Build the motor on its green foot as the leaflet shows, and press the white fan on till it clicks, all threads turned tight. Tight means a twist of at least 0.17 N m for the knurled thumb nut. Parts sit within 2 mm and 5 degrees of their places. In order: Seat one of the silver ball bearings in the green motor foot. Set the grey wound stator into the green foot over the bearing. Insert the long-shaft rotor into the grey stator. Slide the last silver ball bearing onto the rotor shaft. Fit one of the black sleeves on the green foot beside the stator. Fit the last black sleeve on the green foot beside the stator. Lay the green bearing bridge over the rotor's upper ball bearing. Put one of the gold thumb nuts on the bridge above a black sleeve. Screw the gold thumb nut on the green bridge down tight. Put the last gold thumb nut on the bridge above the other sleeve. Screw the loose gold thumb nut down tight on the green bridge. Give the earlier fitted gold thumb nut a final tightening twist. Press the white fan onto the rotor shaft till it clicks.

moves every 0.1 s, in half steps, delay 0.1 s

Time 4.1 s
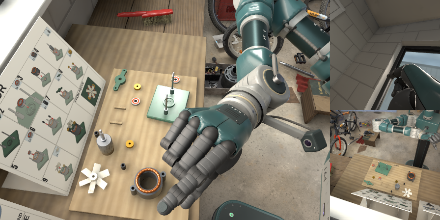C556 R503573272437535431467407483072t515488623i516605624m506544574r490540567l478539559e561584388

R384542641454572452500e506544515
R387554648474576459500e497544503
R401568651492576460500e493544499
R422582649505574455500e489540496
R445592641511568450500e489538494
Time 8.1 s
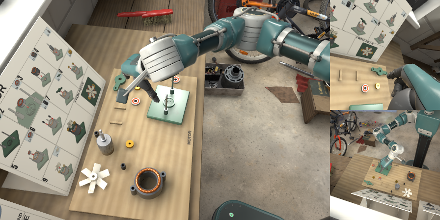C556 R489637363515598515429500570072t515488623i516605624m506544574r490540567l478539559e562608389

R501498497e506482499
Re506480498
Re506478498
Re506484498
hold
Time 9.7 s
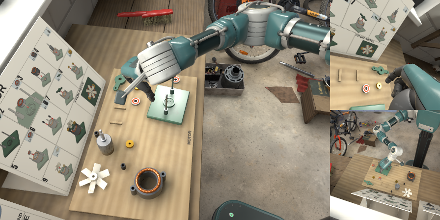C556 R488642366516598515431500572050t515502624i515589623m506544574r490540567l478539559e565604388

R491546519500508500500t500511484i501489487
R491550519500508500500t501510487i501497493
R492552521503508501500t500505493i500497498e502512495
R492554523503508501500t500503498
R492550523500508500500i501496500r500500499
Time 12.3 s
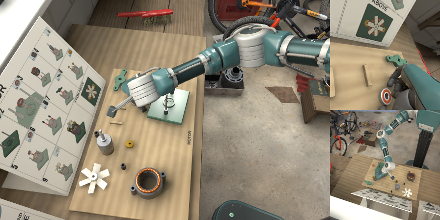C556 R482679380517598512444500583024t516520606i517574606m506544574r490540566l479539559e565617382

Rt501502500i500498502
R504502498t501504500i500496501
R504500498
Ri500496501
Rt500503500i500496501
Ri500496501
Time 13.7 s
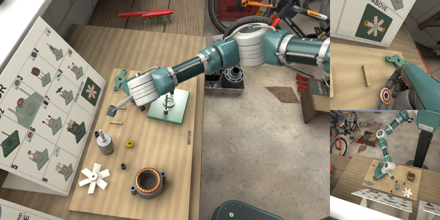C556 R482679380517598512444500583015t517526606i517567607m506544573r490540565l479539559e565616382

Rt500505499i500494499m500500497r500500497l501501497
R503498497m500500497r500500497
R503484497i501494499m500500497r500500497l500500498
R501466497m500500497r500500497l500500498
R500436500t501504499i501495498m500500497l500500498
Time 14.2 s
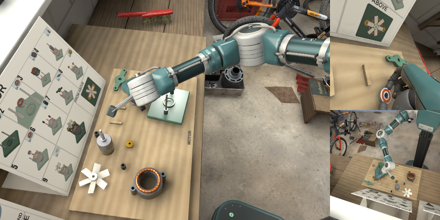C556 R483678380518598512443500582014t517527606i517567608m506544569r490540561l479540555e566616382

R501414497t500502499i500497499m500500497r500501497l500501498
R507402497t500501499r500501499l500501499
R512404497500496500500m501500500r500502500l500501500e504460524
R520428496500486500500t500502499m500500501
R527458493501474497500t500503499i501496498m500501500r499501500
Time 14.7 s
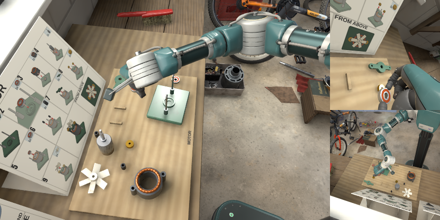C556 R483657380517598512443500582014t517527606i517567608m506544565r490541558l479541552e566609387

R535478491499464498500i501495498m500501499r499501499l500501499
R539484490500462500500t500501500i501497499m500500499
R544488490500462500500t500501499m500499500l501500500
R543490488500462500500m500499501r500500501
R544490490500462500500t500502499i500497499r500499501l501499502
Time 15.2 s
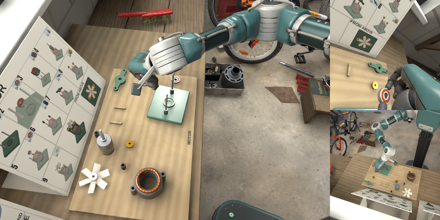C556 R492650379513598517422500562014t517526607i518567608m506544565r490543558l478542552e578605396

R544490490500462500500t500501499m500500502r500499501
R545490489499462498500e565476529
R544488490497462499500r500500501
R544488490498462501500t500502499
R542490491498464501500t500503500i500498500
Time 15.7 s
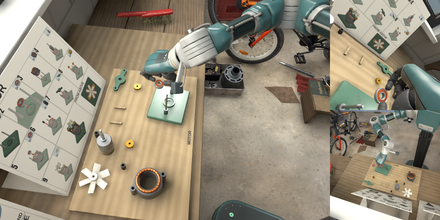C556 R503648377507598521405500532013t518527606i518565607m506544567r490542559l479541554e593600403

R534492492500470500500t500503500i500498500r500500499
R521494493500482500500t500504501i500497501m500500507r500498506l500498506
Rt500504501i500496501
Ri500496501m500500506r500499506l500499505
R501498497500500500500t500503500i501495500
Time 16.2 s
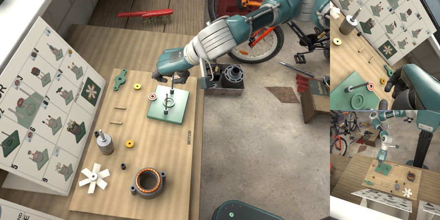C556 R510646376502598522401500511006t518531606i518561608m506544572r490540564l479539558e604597406

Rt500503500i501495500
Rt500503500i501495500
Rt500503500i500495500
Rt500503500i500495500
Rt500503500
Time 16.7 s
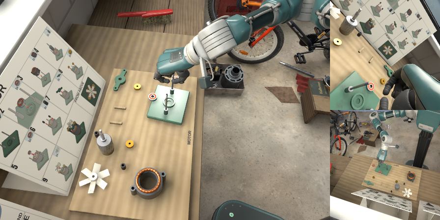C556 R510646376502598522401500511000t518536607i519554608m506544574r490540566l479539560e604597406

R499502498t500497500i499508500
R494508501500496500500t500491500i499514500
R488514503500494500500t499485499i498519499
R483518505500492500500t499485501i498515499
R477520508500490500500
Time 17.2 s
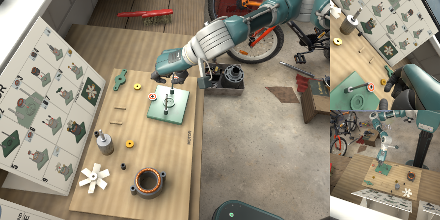C556 R508648377502598522400500509010t517530607i518564608m506544574r490540566l479539560e603597406

R472528512501486502500t499495500
R467534514501484502500
R469540513500482500500
R470540511500482500500
R476542510501482502500
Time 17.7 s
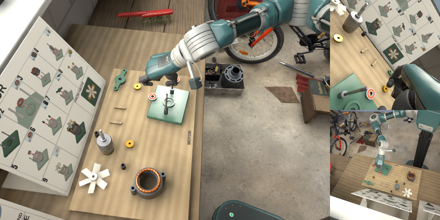C556 R501656380499598521400500496024t516520607i516573607m506544574r490540566l479539560e600600405

R481540506501482502500
R489534505501484502500
R494528502500488500500
R499524498500490500500
R500518496500492500500
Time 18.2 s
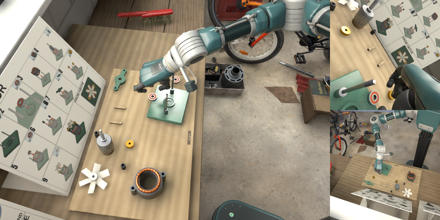C556 R496666382496598522402500482024t516520606i516573607m506544574r490540566l479539560e598603403

hold
R501502497
hold
hold
R502508499
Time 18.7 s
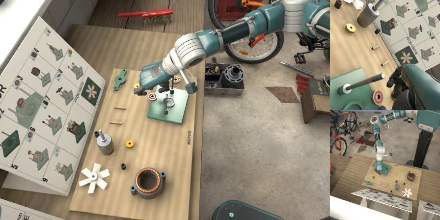C556 R496668382496598521402500478024t516520606i516573607m506544574r490540566l479539560e598604403

R502520499
R501528497
R501526497
R501520497
R501514497
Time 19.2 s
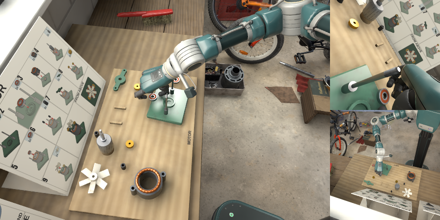C556 R496674382496598521402500478024t516520606i516573607m506544574r490540566l479539560e597606402

hold
hold
hold
R502502499t501504500i500495500
R500500500
Ri501495500
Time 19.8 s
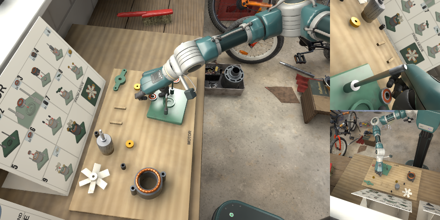C556 R496675382496598521402500478022t516520606i517571607m506544574r490540566l479539560e597607402

R500500500i501495500
Rt501503500i501495500
Rt500504500
Ri499500500
Rt500501500i500499499l500500499
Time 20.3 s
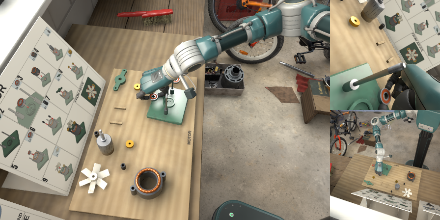C556 R496675383496598521402500478016t517524606i518565608m506544574r490540566l479539560e597607402

Rt500503499i500496498m500500498r500500498l500500498
Rt500504499i501493497m500500497r500500497l501500497
Ri501494498m500500497
Rt500504499i501493498m500500497r500500497l501501497
Rm500500497r500500497
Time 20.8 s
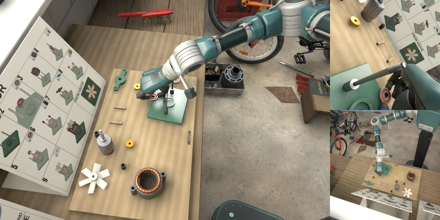C556 R496675383496598521402500478014t517525606i518565607m506544571r490540564l479539557e597607402

Rm500500497l501500498
R501498497m500500497r500500497l500500498
R501488497
R505478496500502500500m500500497r500501497l500500498e505484507
R514476492500512500500
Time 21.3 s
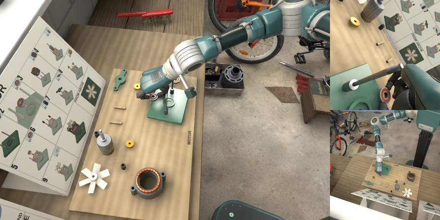C556 R496674383496598521402500478014t517526606i517566608m506544567r490540560l479540554e597606402

R525484487500522500500m500500497r500501498l500501498
R532494484500530500500
R535498485500532500500
R537500484500526500500m500501499r500501499l500501499
R539500483502518499500
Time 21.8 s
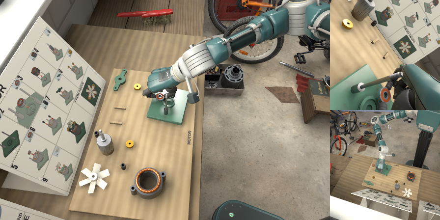C556 R503671380500598521400500500014t517526607i517566608m506544564r490541557l478541552e601606403

R534498483502514499500
R529500486500510500500r499501499
R516500491500506500500
hold
hold
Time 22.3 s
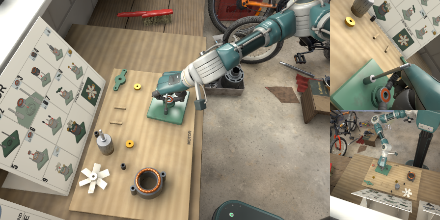C556 R510671378502598521400500510014t517526607i517566608m506545563r490542556l478541551e605607403

hold
R503500497
R506504498
R506506498
R503506497
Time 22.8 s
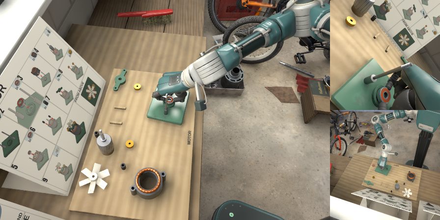C556 R510672377502598521400500510014t517526607i517566608m506545563r489542556l478541551e605607403

hold
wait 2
Rt500502499i501496499
Rt499500500i500499500
Rt500499500i500501500
Rt500498500i500502500
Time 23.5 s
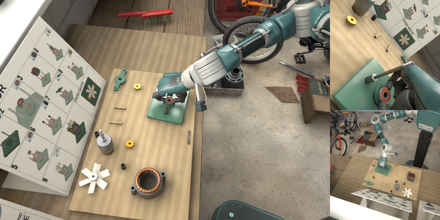C556 R510672377502598521400500510014t517526607i517566608m506545563r489542556l478541551e605608403

Rt500498499i500502500
Rt500497499i500503500
Rt499495500i499505501
Rt499497500i499505500
Rt500499500i499505501
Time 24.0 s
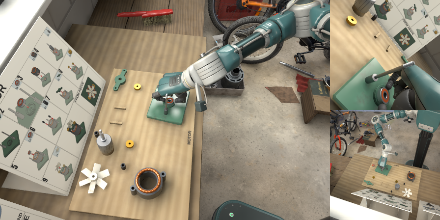C556 R510672377502598521400500510020t517522606i517568607m506545563r489542556l478541551e605608403

Rt500501500i499504501
hold
hold
Rt500505500i500496501m500499511r501498510l501498509
Rt501505500
Ri500499500
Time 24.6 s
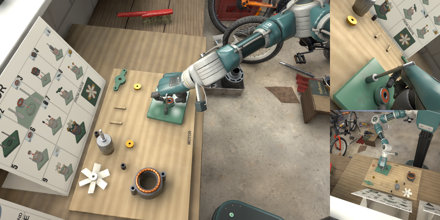C556 R510673377502598521400500510022t517522607i516573608m506544565r490542558l478541552e605608403

hold
Rt500501500i500501499
Rt500501500
Rt500502500
Rt500502500
Rt500502500
Rt499498500
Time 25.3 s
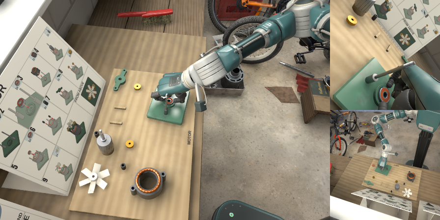C556 R510673377502598521400500510017t517527607i516573608m506544574r490540566l479539560e605608403

Rt500500499i501496499m500500499r500500499l500500498
Rm500500497r500500497
Rl500500497
Rm500500497r500500497
Rt500501500m500500497r500500497l501500498
Rm500500497l500501498
Rm500500497r499501497l500500498
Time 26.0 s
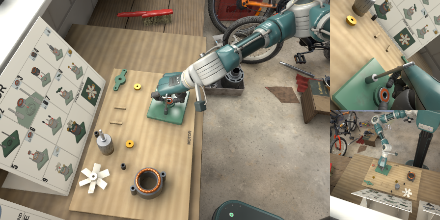C556 R510672377502598521400500510016t517527606i517572608m506544569r491540562l479539556e605608403

R501498497m500500497l500501498
hold
Rr500501499
Ri500497499l500500499
hold
hold
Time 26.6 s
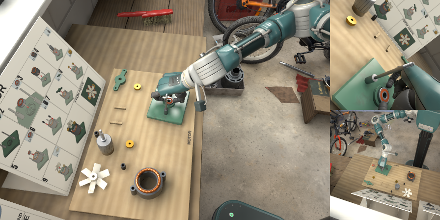C556 R510672377502598521400500510016t517527606i517571607m506544566r490542559l478541554e605608403

Rt500502499i500498499
hold
Rt500501500m500500501r500500501l501500501
Rt500497501i500502501m500500504r500498503l501499503
Rt499493501i499504501m500499507r500498504l500499504
Ri499505501m500500507r500498504l500499502
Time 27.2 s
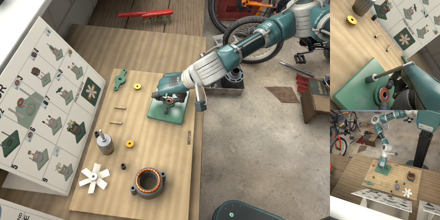C556 R510672377502598521400500510014t517528606i517569606m506544567r490541560l479540554e605608403

Rt500495500r500499503l500500502
Rt500498500r500500502l500500502
Rr500500502
Rl500500502
R501490497r500501501
R501478497r500501501l501500501
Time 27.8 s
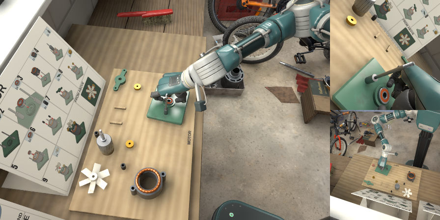C556 R510672377502598521400500510023t516521607i516574607m506544574r490539565l478539559e605608403

R501460497
R501446497
R501428497
R499410498
R501406497
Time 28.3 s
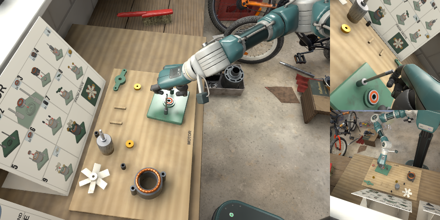C556 R510661377502598521400500510023t516521607i516574607m506544574r490540566l479539560e606604404

R501412497
R501432497
R501452497
R501474497
R501490497
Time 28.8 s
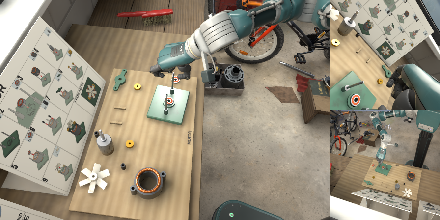C556 R510642377502598521400500510023t516521607i516574607m506544574r490540566l479539560e605597406

hold
hold
Ri500500501
Rt501497506i500505508m499500507
Rt501488514i501516516m499504526
Rt501476517i503526516m499529545
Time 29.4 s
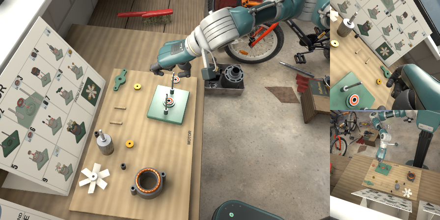C556 R510641377502598521400500510026t517519610i516577613m506543578r490540566l479539560e605597406

Rt499473511i506523509m498552542
Rt500478503i506512502m501557525
Rt498489499i505506499m503535506
Rm502517500
hold
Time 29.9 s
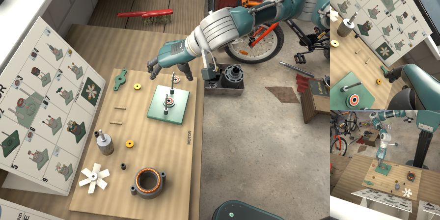C556 R510641377502598521400500510096t516488623i523604625m506602625r490540566l479539560e605597406

R499500494t499504501i500497501m501499500
R497502477t499503501i500498500m500496500r500500499e488502498
R493506457498502501500t500503501i501500500m500499500r500499500e474506496
R485512430494506502500i500501499m500499500r500499500
R480518408492508501500t500501500i500501499r500500501
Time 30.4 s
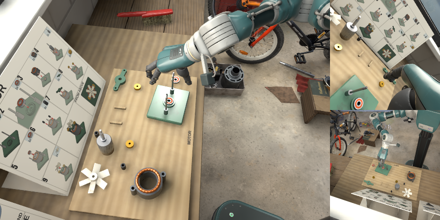C556 R509642372502598520401500511095t515491624i524600626m506603625r490540566l479539560e602598406

R479520394492506501500t500501500r500501500
R477520390492506501500
R476520388492508501500i500502499
R477522390492508501500i500502499e421536453
R479522389490506502500
